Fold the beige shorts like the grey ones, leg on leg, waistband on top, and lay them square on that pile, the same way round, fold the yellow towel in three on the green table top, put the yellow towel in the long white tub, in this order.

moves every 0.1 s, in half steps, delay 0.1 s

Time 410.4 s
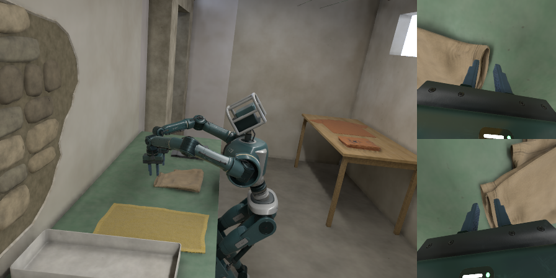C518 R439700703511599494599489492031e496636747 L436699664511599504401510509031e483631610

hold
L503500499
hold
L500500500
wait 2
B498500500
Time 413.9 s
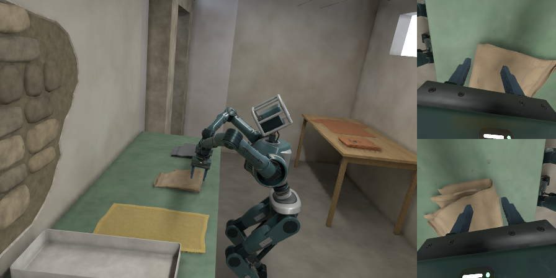C518 R505699713490599501599510492061e549623774 L501699659489599501401489509062e534611596

R512534500 L510536499
R504522500500500500500 L504524500
hold
R500500500
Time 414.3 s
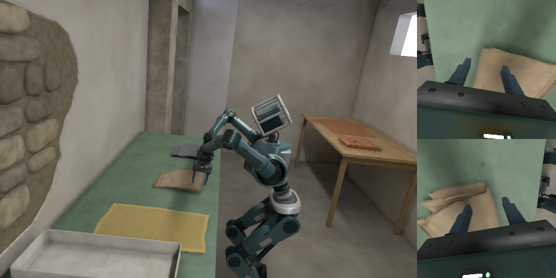C518 R507705713490599501599510491062e548625774 L503704659489599501401489509062e533612597

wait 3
R498500499
L497498501
hold
L500500500
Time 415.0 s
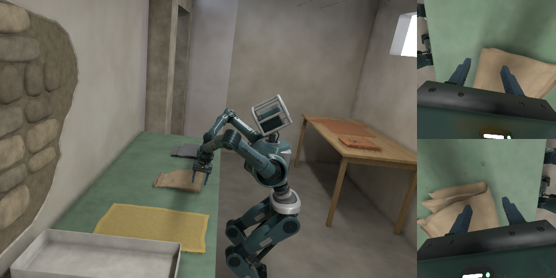C518 R507705713490599501599510492062e548626774 L502704659489599501401489509062e533612597

hold
hold
R498502499 L500502500
R499506497 L501508498
R499510497 L501512498
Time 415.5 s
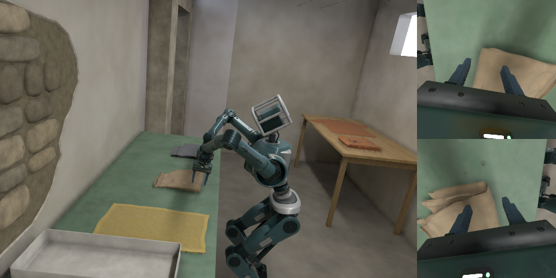C518 R507705713490599501599510492062e548626774 L502704659489599501401489509062e533612597

R501512498 L499512497
R501512498 L499512497
R501512498 L501512498
R499510497 L501512498
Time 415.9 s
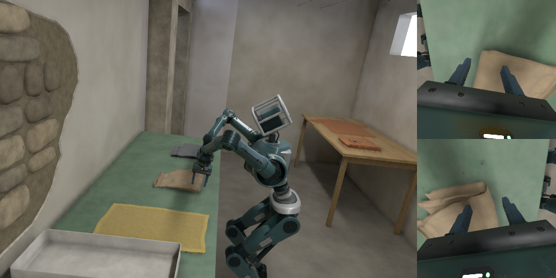C518 R507708712490599501599510492062e547627774 L502707658489599501401489509062e532613597

R499510497502502501500 L501510498
R500512500 L500510500
R500512500500500500500 L500512500
R500512500 L500512500
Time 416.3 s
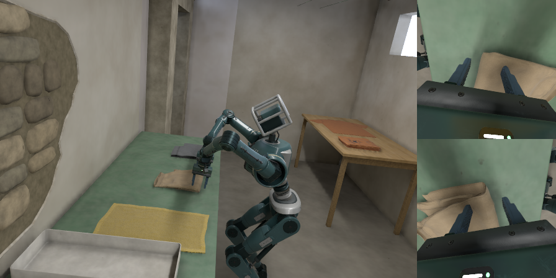C518 R507710712489599502599511491062e546627773 L503709658489599501401489509062e531614598

R500512500 L501512498
R501512498 L500512500
R501510498 L500512500
R500510500 L500512500
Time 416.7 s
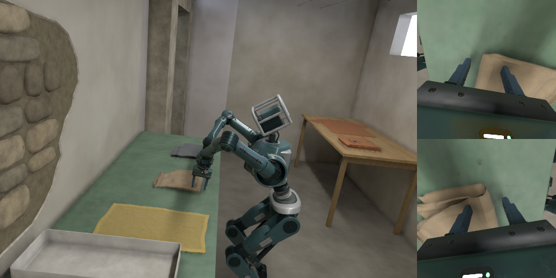C518 R507712712490599501599511491062e545629773 L503712658489599501401489509062e530615598

R500512500 L500512500
R500512500e497498493 L500512500
R500512500 L500512500
R500510500 L500510500
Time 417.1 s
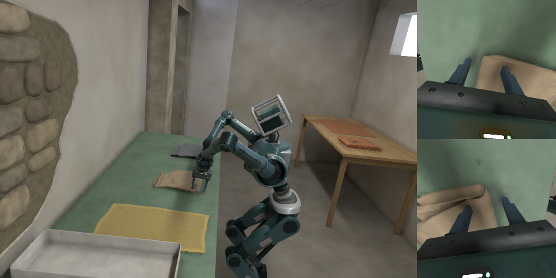C518 R507715712489599501599511491062e544629772 L503714658489599501401489509062e529616599

R499508502
L500504500
R500502500
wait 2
R500504500 L501504498
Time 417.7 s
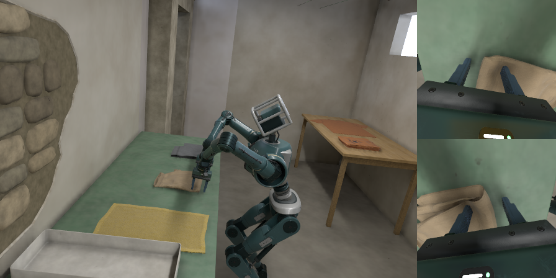C518 R507716712489599501599511491062e544629772 L503715658489599501401489509062e529617600

R499506502500500500494 L500506500498500499494
R497504501501500503500 L498504499499500502500
R495502501500500507489 L496502500501500505491
R495502501 L494502499501500505500
R495502501501500503494 L494502499500500504494
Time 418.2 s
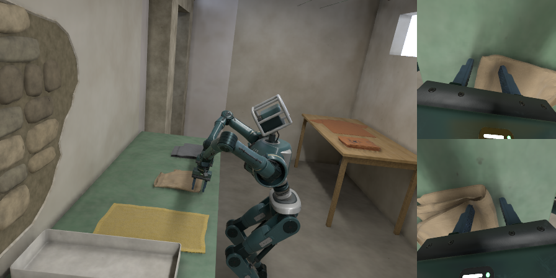C518 R506716712486599501599514491051e544629772 L502715658486599502401486509051e529616600

R495502501501500503500 L493502500498500503500
R495502501500500504494 L496502500498500503494
R493502500 L493502500
R495502501500500500495 L493502500500500500495
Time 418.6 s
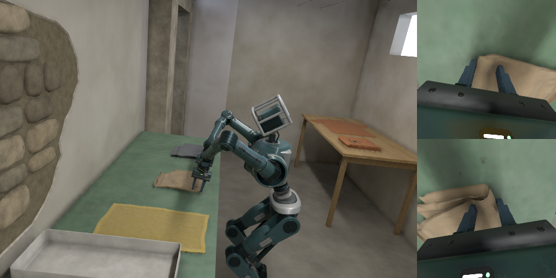C518 R505716712483598501598517491040e544629772 L500715658483599501402483509040e530615601

R493502500 L493502500
R495502501501500498494 L494502499500500500493
R493502500 L493500500
R493502500500500500493 L493502500500500500494
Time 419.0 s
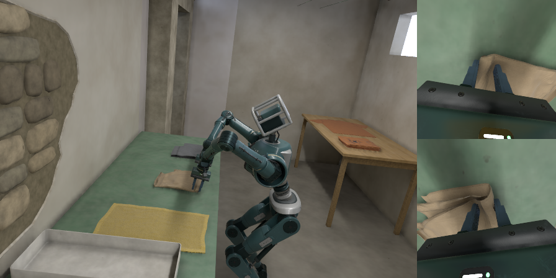C518 R504716712482598502598518491029e544629771 L499715658483598501402483509029e529616601

R492502502 L493502500
R492504502500500500494 L491504499500500500494
R492504502 L491504499
R493506500501502498493 L491506499498500499493
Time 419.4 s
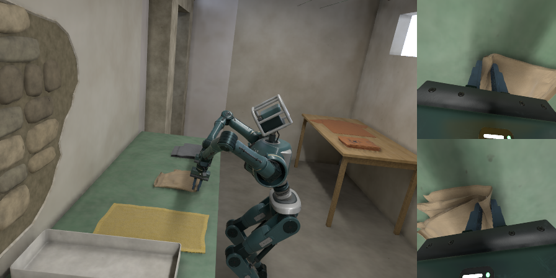C518 R502715712482598501598518491018e544629771 L498715658482598502402482509019e529616601

R492506502 L491506499
R492508502500500500494 L492508498498500499495
R492508502
R495510501501500498495 L494510499501500498495
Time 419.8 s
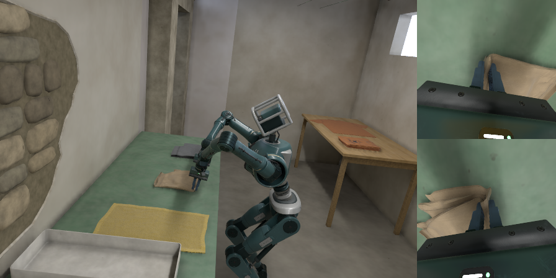C518 R501715712482598502598518491011e543629771 L497714659482598502402482509011e529616601

R496510502501500498495 L494510499501500498495
R496510502501500498495 L497512498498500499500
hold
hold
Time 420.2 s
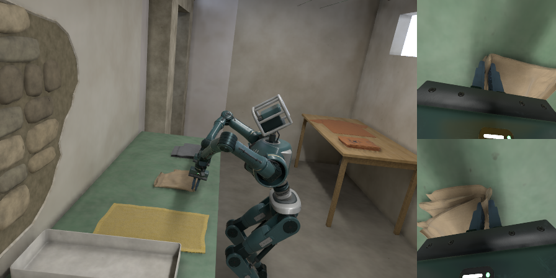C518 R501715712482598501598518491010e543630771 L496714659482598502402482509009e529617601

hold
R492500502502500501500 L492500498e501494505
R485488502 L485488498499500502500e505492503
R479478504502500504500 L478478498500500504500
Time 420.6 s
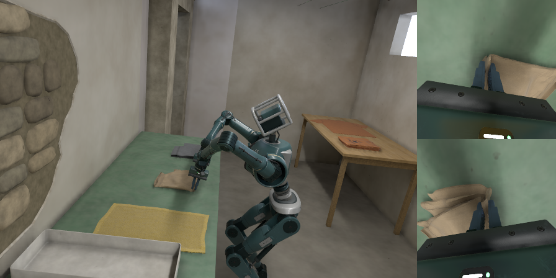C518 R500714712482598502598518491009e543629771 L495713659482598502402482509008e529616601

R478470505501500505500 L477470500500500504500
R476464504501500505500 L475464499499500506500
R475462503501500505500 L474462501499500506500
R470460503500500507500 L469460500500500507500
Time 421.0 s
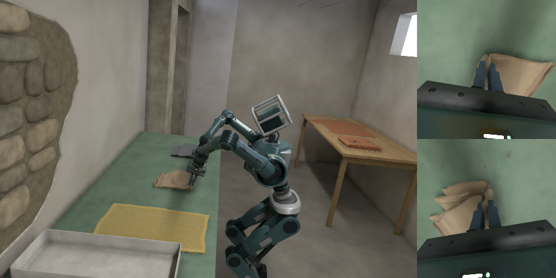C518 R495708713479598502597522491009e545627771 L490707659479598502403479509008e530614600

R469460505500500507500 L468460499500500507500
R466458505502500508500 L467458501500500507500
R463458503502500508500e503482490 L462458501499500509500
R460456504501500510500e503482488 L460456501499500509500
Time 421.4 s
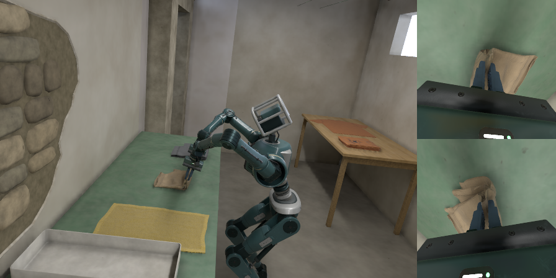C518 R488699714473596503596527492009e546625771 L483698659474596502404474509008e532613600

R459456506501502510500 L458456503501500510500
R457454505501500510500 L457454502501500510500
R456454504502500508500 L455454501501500510500
R456452504501500510500 L455452501499500509500
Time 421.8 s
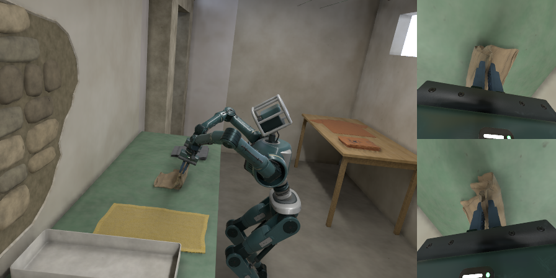C518 R479689714467594503594533492008e546622768 L474689660467594503406467509008e533611600

R456450504501500510500 L455452501498500511500
R455450505501500510500 L456450504500500512500
R455450505503500511500 L454450503500500512500
R456450504502500513500 L455450501500500512500
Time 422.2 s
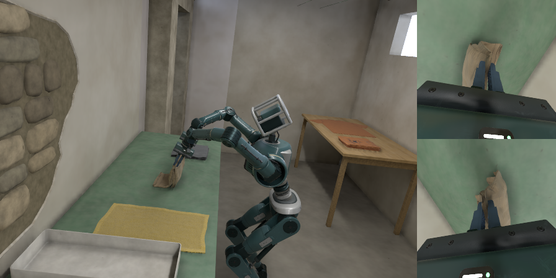C518 R470679715461592504592539492007e545620766 L465678661461592503408461509008e533611602

R456448504500502512500 L457450502500500512500
R456450504500502512500 L457450502500500512500
R457452505503500511500 L455452501500500512500
R457452505503500511500 L456454504500500512500
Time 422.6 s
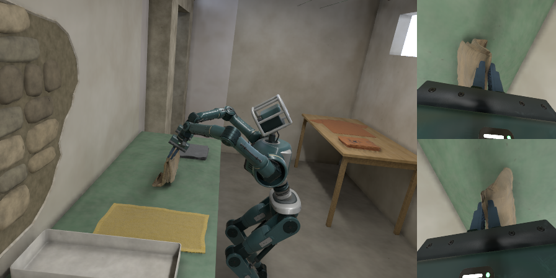C518 R461668716454589504588547492007e544619762 L456668662454589504412454508008e533610605

R457454505500500512500 L458454503501500510500
R457456505500500512500 L458456503503500511500
R460458504502500513500e496490476 L460458501502500513500
R463458503502500513500 L461460502499500513500
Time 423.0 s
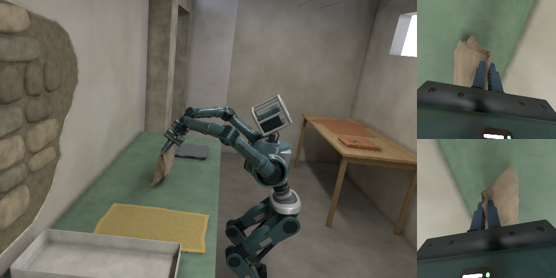C518 R452659717447585505585553492007e542618758 L447658663448585505415447508008e531611608

R463458503502500513500 L463460503500500512500
R465464504501500510500 L464462502500500512500
R466466503501500510500 L465464500500498512500
R468468502501500510500 L468468502501500510500
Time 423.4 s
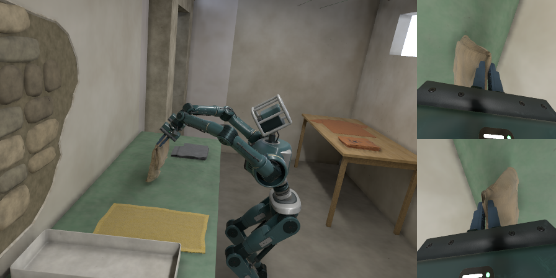C518 R444651718441581506580559493007e541617753 L439650663441581505420441508008e530612613

R472470504501500510500 L473472502501500510500
R475474503501500510500 L474474501501500510500
R478478501 L478476501500500507500
R487486502501502505500 L487486502500500504500
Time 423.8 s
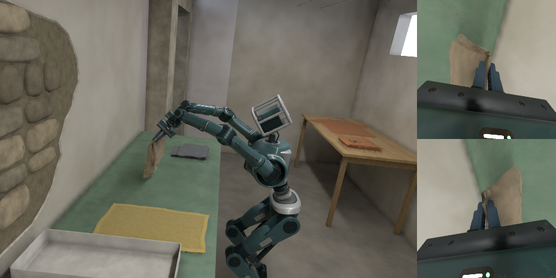C518 R438645718436577506576564494007e539618749 L433644664436577506424436507008e529614617

L496496500
hold
R500498500
hold
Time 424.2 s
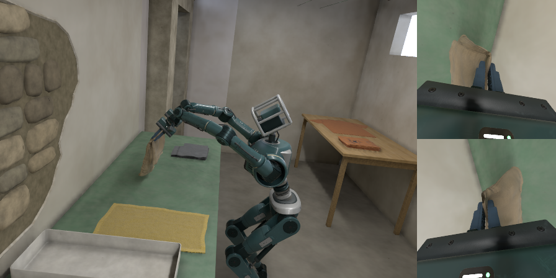C518 R437644718435576507575565493007e539618747 L432644664435576506424435507008e528615619

hold
hold
hold
hold
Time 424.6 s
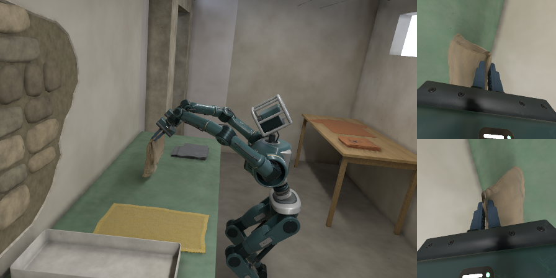C518 R437644718435576507575565493007e539618747 L432644664435576506424435507008e528615619

hold
hold
hold
hold
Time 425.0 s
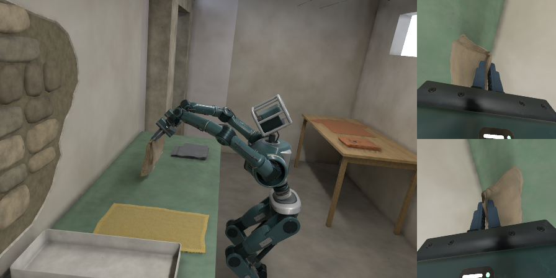C518 R437644718435576507575565493007e539618747 L432644664435576506424435507008e528615619

hold
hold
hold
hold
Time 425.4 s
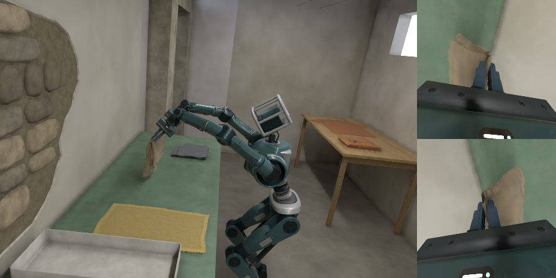C518 R437644718435576507575565493007e539618747 L432644664435576506424435507008e528615619

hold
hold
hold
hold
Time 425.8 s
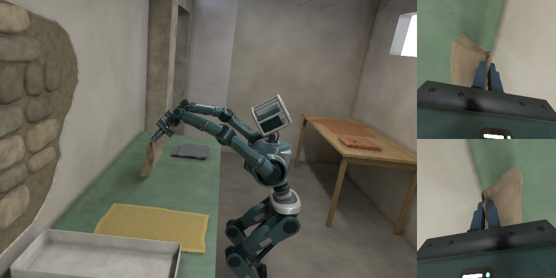C518 R437644718435576507575565493007e539618747 L432644664435576506424435507008e528615619

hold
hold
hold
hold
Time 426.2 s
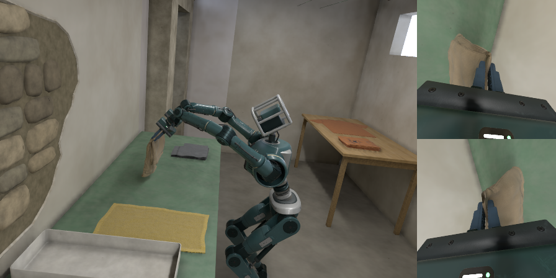C518 R437644718435576507575565493007e539618747 L432644664435576506424435507008e528615619

B501499500
B501496500
B500493500
B500490500
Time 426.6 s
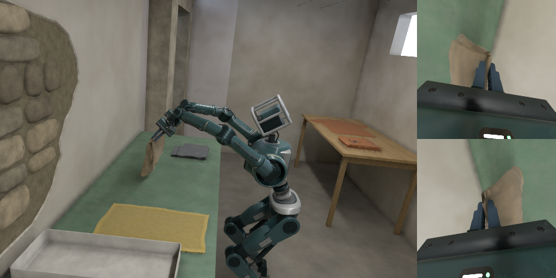C518 R437644719435576507575565493007e538618748 L432644665435576506424435507008e528615619

B500488500
B500485500
B500483500
B500480500
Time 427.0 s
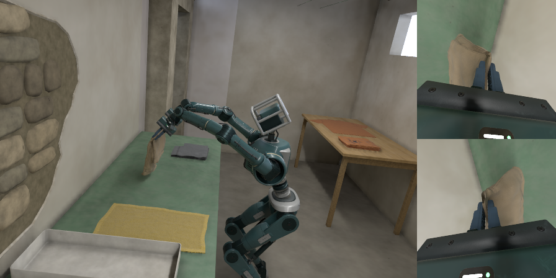C518 R437644724435576507575565493007e539618753 L432644670435576506424435507008e529615624

B500478500
B500476500
B500474500
B500471500
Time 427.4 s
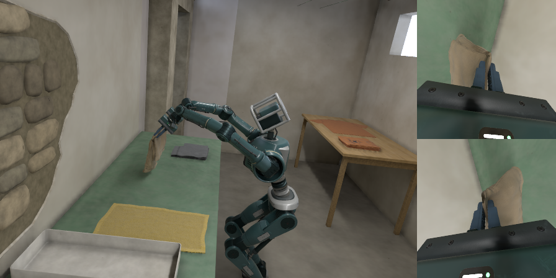C518 R438644734435576507575565493007e540618762 L433644680435576506424435507008e530615633

B500469501
B500468501
B500467500
B500465500
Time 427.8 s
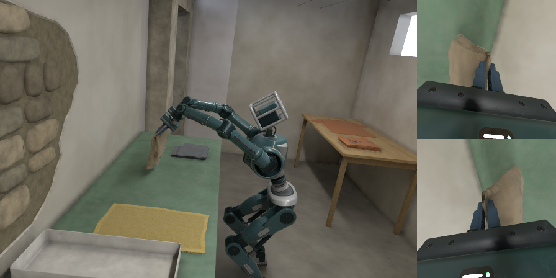C518 R439644747435576507575565494007e541618775 L434644693435576505424435507008e531615646

B500464500
B500463500
B500462500
B500460500
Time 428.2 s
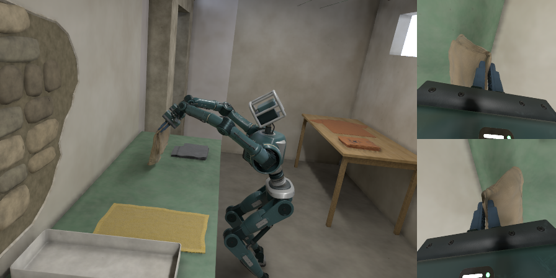C518 R441644763435576507575565494007e542618790 L436644709435576505424435507008e532615661

B500460500
B500460500
B500460501
B500459501
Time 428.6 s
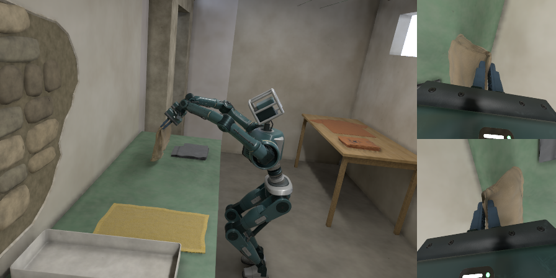C518 R442644780435576507575565494007e544618807 L437644726435576505424435507008e534615679

B500459500
B500460500
B500461500
B500461500
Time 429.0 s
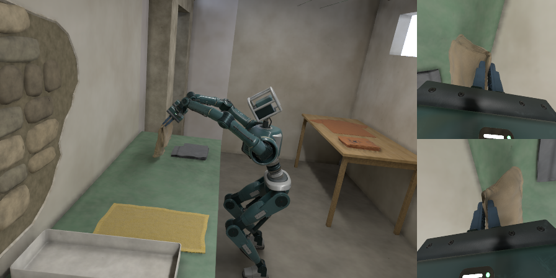C518 R444644797435576506575565494007e545618824 L439644743435576505424435507008e535615696

B500462500
B501463500
B501464500
B500465501
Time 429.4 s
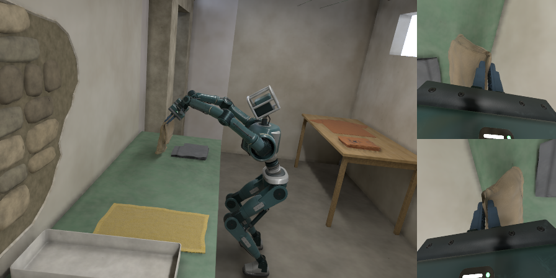C518 R445644813435576507575565494007e546618841 L440644759435576505424435507008e536615712

B500467501
B500469500
R500498500500500500500 B500471500
B500472500
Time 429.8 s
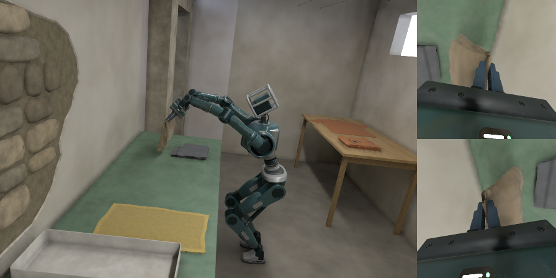C518 R446644827435576506576565494007e547618855 L441644773435576505424435507008e538615726

B500474500
B500477500
R500500500 B500479500
B500481500
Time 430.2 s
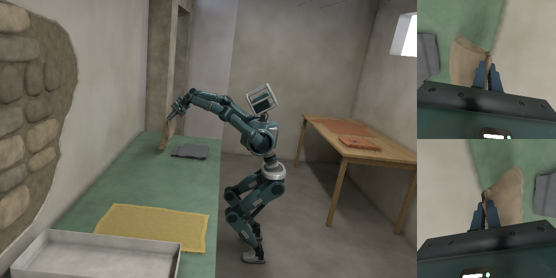C518 R447644838435576506576565494007e548618866 L442644784435576505424435507008e539615738

B500484500
B500486500
B500489500
B500492500
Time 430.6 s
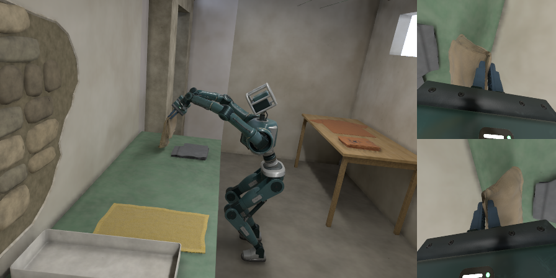C518 R447644844435576506576565494007e549618873 L443644790435576505424435507008e539615745

B500495500
B500497500
hold
hold
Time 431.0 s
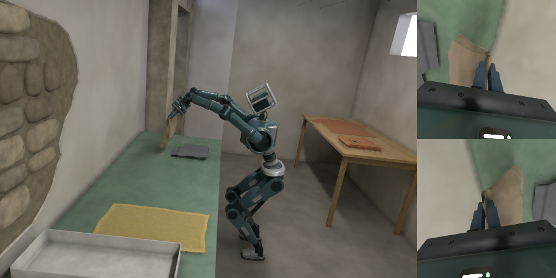C518 R447644847435576506576565494007e549618876 L443644792435576505424435507008e539615747

hold
R500500500 L500500500
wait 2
R488502500 L487502499
R469506500500500504500 L469504500500500504500
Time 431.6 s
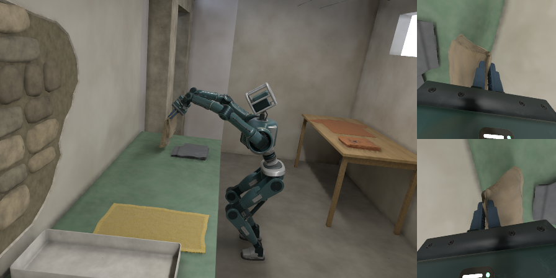C518 R447644846435576506576565494007e549618876 L443644792435576505424435507008e539615747

R464512502499500506500 L465510500500500507500
R476514502500500507500 L474514501502500508500
R493516500 L491516499
R505522499 L504524498
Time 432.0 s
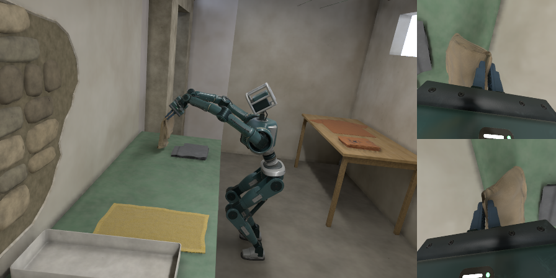C518 R441646847433574506574567494007e546621873 L437646793433574506427433506008e537619751

R514528499 L514526497
R519528500 L520528498
R524522498 L524524498
R529520499 L530520497
